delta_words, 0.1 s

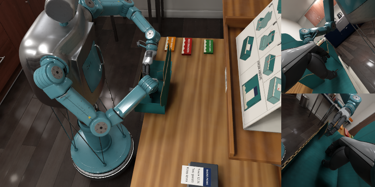R -39 1101 934, 1 100 1, 27 -1 96, 25, tips 16 30 123, 21 71 124, 4 68 124. L -68 1078 1053, -7 93 -37, 17 38 91, 55, tips 15 -12 124, 21 -82 126, 4 -82 125. Base. Camera 1977, -7 76 65, 100 10 0

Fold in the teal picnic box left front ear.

R left 1 down 9 near 3 tipnear 1 open 4t500496501i500498501m500502500 L right 1 down 1 close 1t501501499i500500500m499500500 B500500500
